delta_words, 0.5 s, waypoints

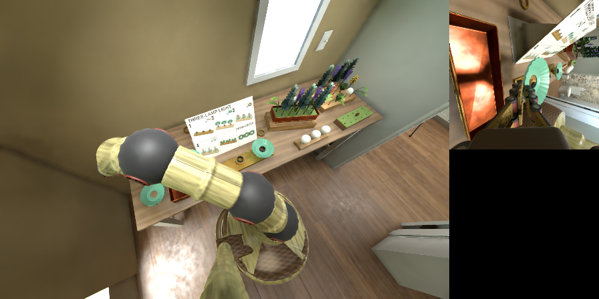R -247 723 300, 70 65 29, 60 -76 24, 3. Base. Camera 895, 1 88 48, 100 -1 0

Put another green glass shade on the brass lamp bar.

R right 124 down 13 away 7 cw 19 close 3 B500500500
